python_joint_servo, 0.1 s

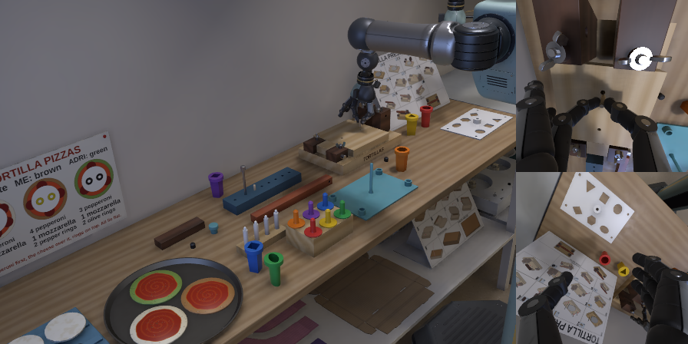R joints 135 57 -131 113 -80 20 10, 473 -354 320, 0 0 -100, -64 77 0, 90, tips 0 -54 145, 23 53 146, 0 53 146, -23 53 147. L joints 89 5 -109 69 -70 0 154, 608 21 117, 10 2 -99, -99 2 -10, 3, tips 0 12 145, 23 -89 140, 0 -9 147, -23 -79 145. Torso joints 871. Base. Camera -619 1546 949, 68 -56 -47, -66 -74 -8
right.servo_j([2.364, 0.991, -2.281, 1.976, -1.400, 0.358, 0.168])
right.gripper.move(0.090)
right.move_thumb(0.000, -0.054, 0.145)
right.move_index(0.023, 0.053, 0.146)
right.move_middle(0.000, 0.053, 0.146)
right.move_ring(-0.023, 0.053, 0.147)
left.servo_j([1.559, 0.092, -1.905, 1.196, -1.228, 0.003, 2.681])
left.gripper.move(0.003)
left.move_thumb(0.000, 0.012, 0.145)
left.move_index(0.023, -0.089, 0.140)
left.move_middle(0.000, -0.009, 0.147)
left.move_ring(-0.023, -0.079, 0.145)
torso.move(0.871)
base.move(0.000, 0.000, 0.000)

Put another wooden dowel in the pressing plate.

right.move_middle(0.000, 0.054, 0.146)
right.move_ring(-0.023, 0.052, 0.147)
left.servo_j([1.560, 0.087, -1.908, 1.193, -1.235, 0.002, 2.682])
left.gripper.move(0.000)
left.move_thumb(0.000, 0.005, 0.142)
left.move_middle(0.000, 0.001, 0.143)
